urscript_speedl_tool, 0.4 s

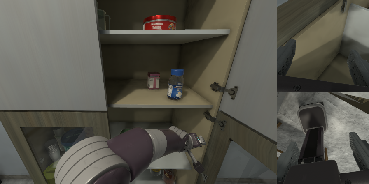R 389 555 21, 0 100 0, 70 0 -72, 94. L 254 413 387, 57 65 50, -81 55 21, 94. Camera 778, 0 35 94, 100 0 0

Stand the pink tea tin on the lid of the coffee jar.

speedl(in_tool([-0.001, 0.000, 0.000, 0.00, 0.00, 0.00]), a=5) # right
rq_move(0) # right
speedl(in_tool([-0.085, -0.077, -0.047, 0.54, -0.42, -0.62]), a=5) # left
rq_move(0) # left
